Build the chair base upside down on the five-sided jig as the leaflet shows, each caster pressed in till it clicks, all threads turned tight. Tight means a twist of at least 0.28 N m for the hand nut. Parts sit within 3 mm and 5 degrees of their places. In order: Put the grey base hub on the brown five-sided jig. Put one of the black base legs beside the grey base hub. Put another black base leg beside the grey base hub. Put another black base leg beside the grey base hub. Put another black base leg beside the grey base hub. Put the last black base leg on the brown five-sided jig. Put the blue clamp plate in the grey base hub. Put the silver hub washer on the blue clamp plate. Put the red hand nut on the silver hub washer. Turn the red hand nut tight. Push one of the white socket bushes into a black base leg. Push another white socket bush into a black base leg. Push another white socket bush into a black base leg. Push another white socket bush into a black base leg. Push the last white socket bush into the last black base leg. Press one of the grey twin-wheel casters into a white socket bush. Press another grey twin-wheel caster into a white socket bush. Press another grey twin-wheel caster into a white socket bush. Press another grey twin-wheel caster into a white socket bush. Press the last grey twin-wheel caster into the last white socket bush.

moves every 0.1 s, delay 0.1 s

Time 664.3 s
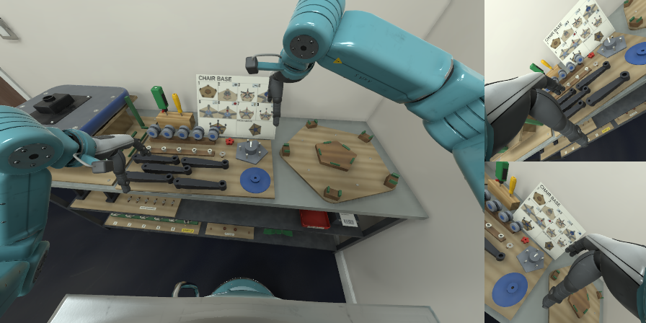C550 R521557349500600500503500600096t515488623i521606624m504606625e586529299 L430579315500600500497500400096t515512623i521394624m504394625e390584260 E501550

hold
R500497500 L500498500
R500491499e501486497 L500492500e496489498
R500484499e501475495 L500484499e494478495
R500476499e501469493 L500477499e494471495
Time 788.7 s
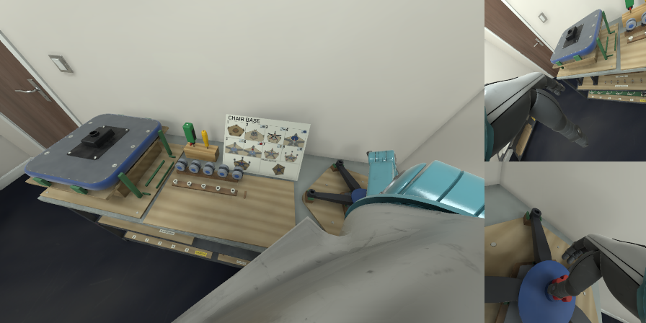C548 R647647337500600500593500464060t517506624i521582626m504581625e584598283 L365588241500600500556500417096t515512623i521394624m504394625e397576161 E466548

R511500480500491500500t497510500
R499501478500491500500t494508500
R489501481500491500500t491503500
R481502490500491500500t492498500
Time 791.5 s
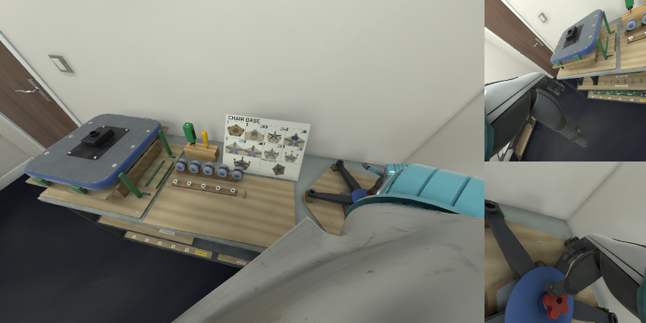C548 R648647344500600500588500547058t524508624i521582626m504581625e594594267 L365588241500600500556500417096t515512623i521394624m504394625e397576160 E466548

R501502475499492500500t490505500
R489503479499492500500t489498500e501498472
R481504485499491500500t491491501e498499475
R476503496500491501500t496488501
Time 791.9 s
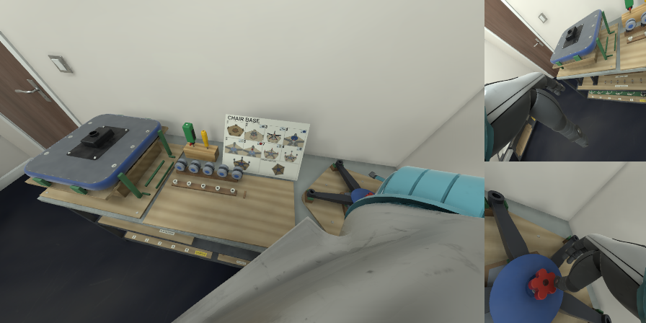C548 R647647337501600500582500557043t513523623i521582626m504581625e595593258 L365588241500600500556500417096t515512623i521394624m504394625e396576161 E466548

R476502507500491501500t500488501
R482501517500492500500t504491500
R490500522500492500500t506494500
R501500523501492500500t508499500
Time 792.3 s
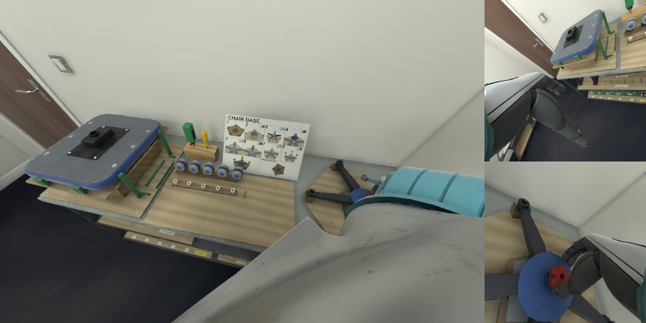C548 R639648340500600499574500567059t508507624i521582626m504581625e594593255 L365588241500600500556500417096t515512623i521394624m504394625e397576161 E466548

R510500521501492500500t508503501
R517500513500492500500t505508501
R521500504500492500500t501510500
R521500492500492500500t497511500
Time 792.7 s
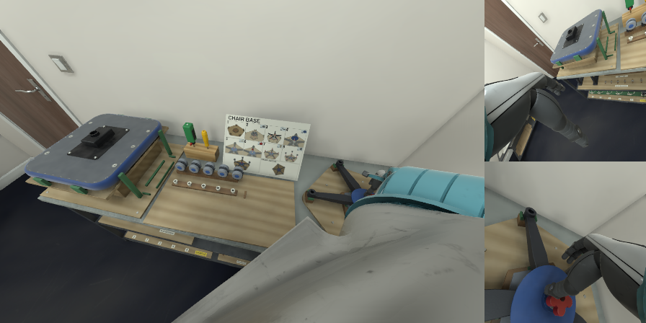C548 R643648347500600500566500575062t522505624i521582626m504581625e599590262 L365588241500600500556500417096t515512623i521394624m504394625e397576161 E466548

R516500482500491499500t493509500
R506501476499491499500t490503500
R495503475499491500500t489497500
R485503481499492501500t492491500
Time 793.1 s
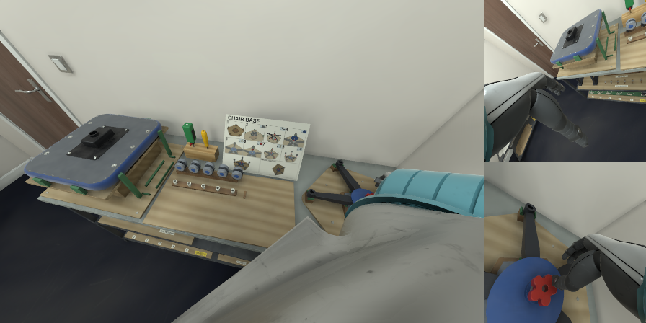C548 R647647342500600500556500583043t516524624i521582626m504581625e603586258 L364588241500600500556500417096t515512623i521394624m504394625e396576161 E466548

R478503489500492501500t497488501
R478502498500493500500t501488501
R482501504500494500500t505491501
R488500505500496500500t507494500
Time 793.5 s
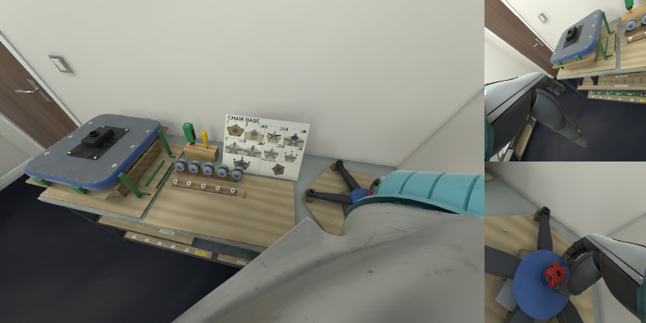C548 R640648338500600500548500588053t508513624i521582626m504581625e602585252 L365588241500600500556500417096t515512623i521394624m504394625e397576161 E466548

R493500503500498500500t508497500
R497501494t507501500
R500501486t506504501
R502501487t502505501
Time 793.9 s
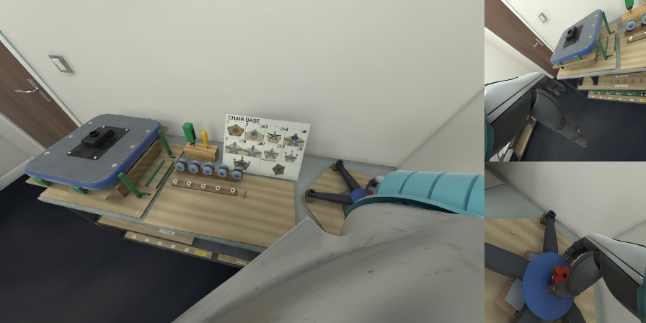C548 R636648339500600500544500590060t515506624i521582626m504581625e602586250 L365588241500600500556500417096t515512623i521394624m504394625e397576161 E466548

Rt499504500
Rt498503500
hold
Rt499502500i500497500m500497500
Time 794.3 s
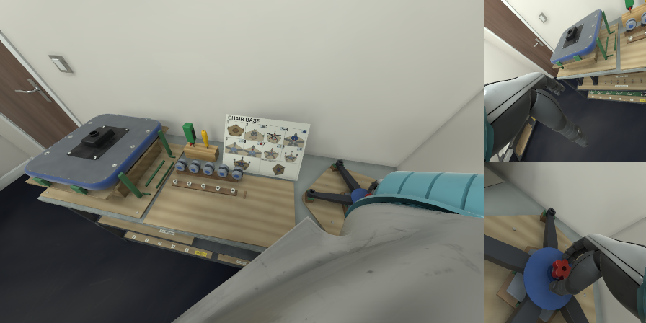C548 R637649335500600500544500590055t515512624i521582626m504581625e601585248 L365588241500600500556500417096t515512623i521394624m504394625e397576161 E466548

Rt500507500i500492500m500492500
Rt500512500i500488500m500488500
Rt500511500i500488500m500488500
Rt500511500i501500500m500488500
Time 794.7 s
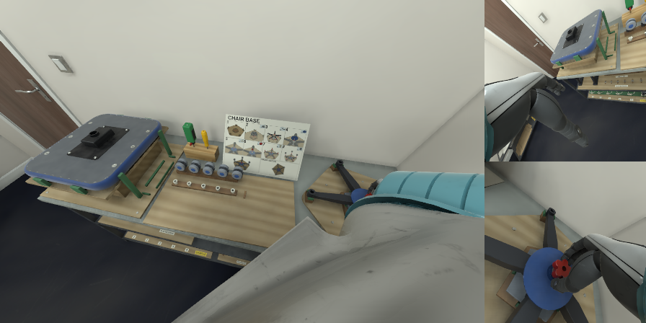C548 R637649335500600500544500590042t515517625i521575626m504574625e601585248 L365588241500600500556500417096t515512623i521394624m504394625e397576161 E466548

Rt501507498i500492498m500498499
Rt503528491i499478494m501495497
R500500500t504537485i499471490m501491495
R500499500500501500500t505538484i499470489m501490495
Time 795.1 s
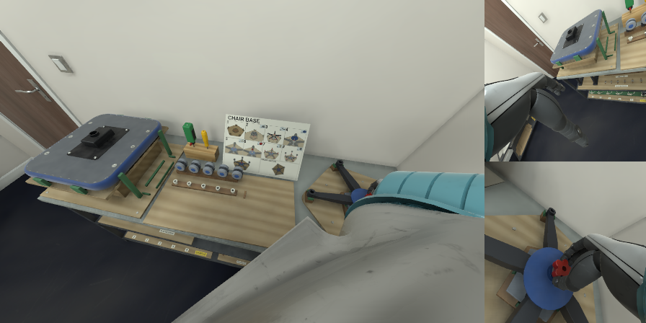C548 R637649335500600500544500590031t515523624i521573626m504567624e601585248 L365588241500600500556500417096t515512623i521394624m504394625e397576161 E466548

R500499500500509500500t506541481i498467487m500489495
R500499501500518500500t505535486i498471490m500491497
R499499501500526500500t506535485i500468489m500492497
R499499500500530500500t504534486i503469490m501495498
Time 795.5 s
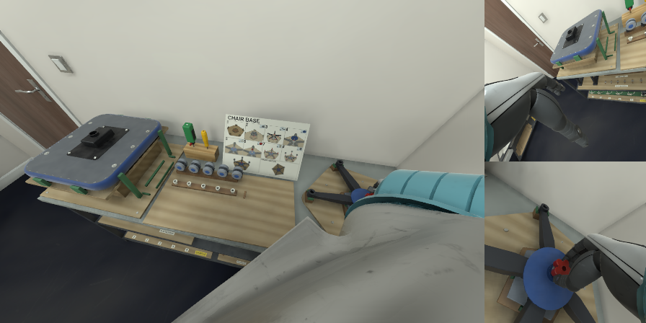C548 R637649335500600499559500581027t515526623i519573625m504564623e598589248 L365588241500600500556500417096t515512623i521394624m504394625e396576161 E466548

R499500501500532500500t506538482i500467487m501492496
R500500501500534500500t508542479i500464485m501490496
R499500500500536500500t509545476i497464484m500488495
R501499500500537500500t511548473i492470486m500479492
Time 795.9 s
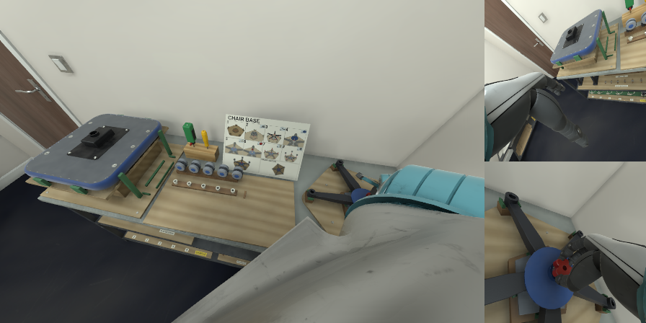C548 R637649336499600500589501545021t512529623i526563624m504566624e587598256 L365588241500600500556500417096t515512623i521394624m504394625e397576161 E466548

R502499499499537500500
R501499499499536500500t514548473i495469485m503478492
R500500498499534500500t514547473i495470485m503480492e491501534
R500500498499532500500t514544478i496473488m502483494
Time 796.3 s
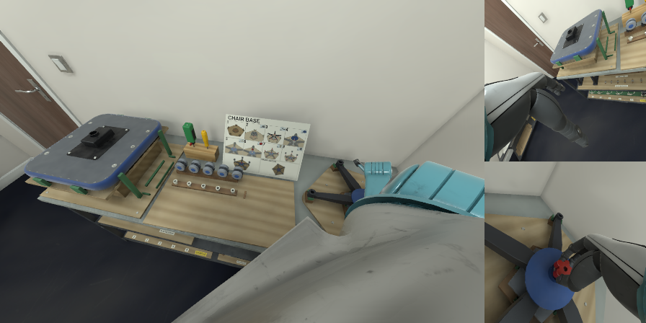C548 R637649336500600500600500494020t510529623i524562624m503566625e579603270 L365588241500600500556500417096t515512623i521394624m504394625e397576161 E466548

R500500498500528500500t514539481i495476489m501484494
R500500497500524500500t515536484i496478491m502486495
R500500497500515501500t516533487i496480493m503487496
R499500498500507501500t517530488i493483493m501487496
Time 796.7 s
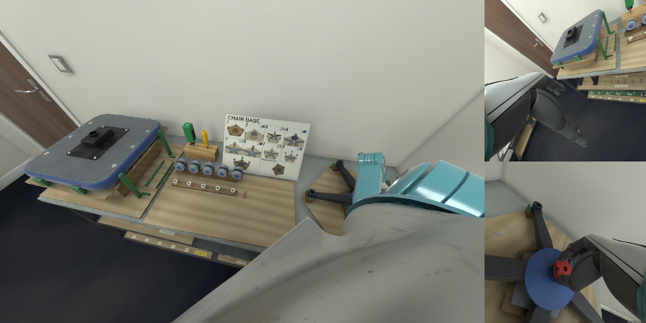C548 R637649336500600500592500462020t508529623i526561624m504567625e576602282 L365588241500600500556500417096t515512623i521394624m504394625e397576161 E466548

Rt518528490i495485494m501488496
Rt520525491i495486494m501489496
Rt515519495i497489496m501492498
Rt505507499i498496499m500497499
Rt499500500i500501500m500501500
Rt500499500
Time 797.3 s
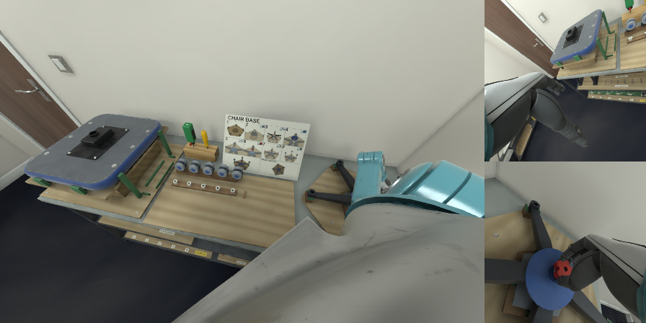C548 R637649336500600500591500458022t507528623i525562625m503567625e576602283 L364588241500600500556500417096t515512623i521394624m504394625e396576161 E466548

Rt501499500i500502500m500502500
Rt501498500i499502500m500502500
Rt503494500i499506500m500505500
Rt506489501i498513500m501511500
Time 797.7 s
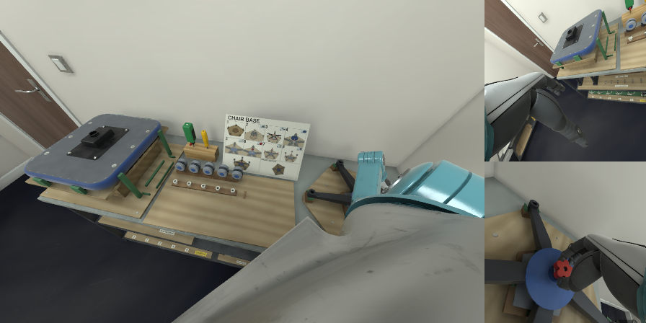C548 R637649336500600500590500456026t506526623i526564625m503570625e576601284 L365588241500600500556500417096t515512623i521394624m504394625e397576161 E466548

Rt507488500i495518499m501515499
Rt505493500i495518499m501512499
Rt503497500i496509499m500502500
Rt502500501i499499501m500496501
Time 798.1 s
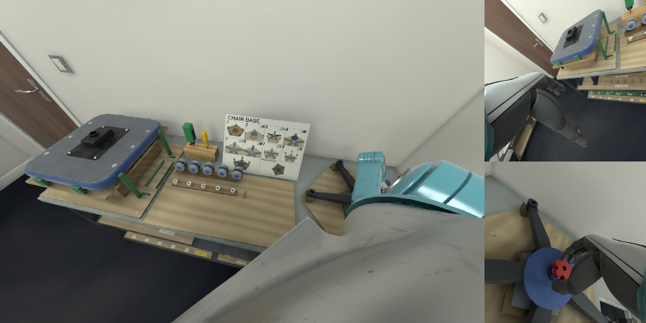C548 R637649336500600500590500456054t513514624i522581625m504584625e576602284 L365588241500600500556500417096t515512623i521394624m504394625e397576161 E466548

R500499501i500495501
R501488500i501495501m500497500
R499477500500499500500
R492475501500496500500
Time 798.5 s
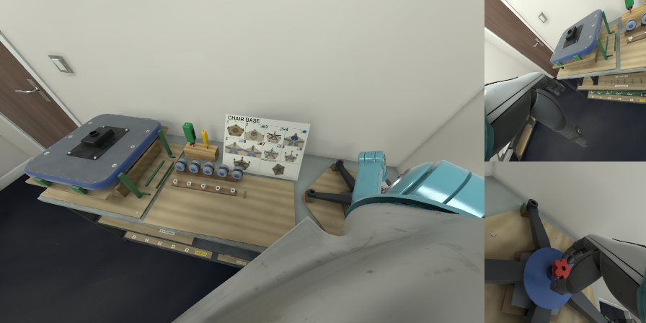C548 R637647336500600500590500456051t515514625i521580625m504580626e576601284 L365588241500600500556500417096t515512623i521394624m504394625e397576161 E466548

R482478503500491500500
R465483505500483500500
R450486507500475500500e486511474
R440490507499471500500e485510470
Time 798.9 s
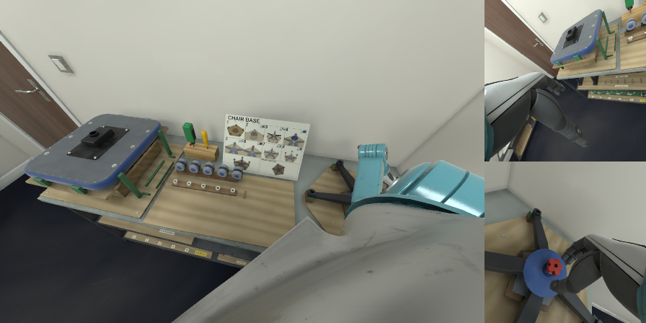C548 R629637337500600500595500469050t515514625i521579626m504580625e574603280 L365588241500600500556500417096t515512623i521394624m504394625e397576161 E466548

R437493508499469501500e486508471
R436496508500469501500e487506474
R436498509500468501500e489504476
R436499509500468501500e493502480
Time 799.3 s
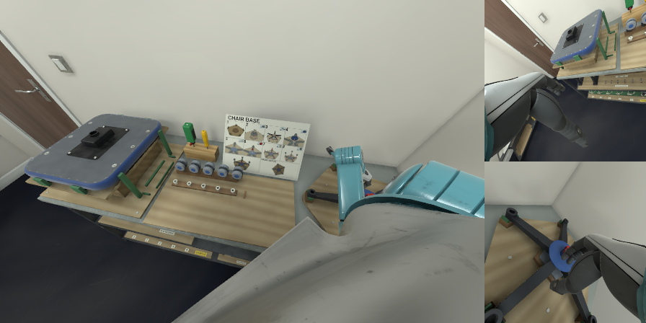C548 R607634340500600499600500507050t515514625i521579626m504580625e568607268 L365588241500600500556500417096t515512623i521394624m504394625e397576161 E466548

R436499509500468501500e511497485
R436500509500468501500e526492492
R436502508500468501500e521493499
R436503508500468501500e508497504
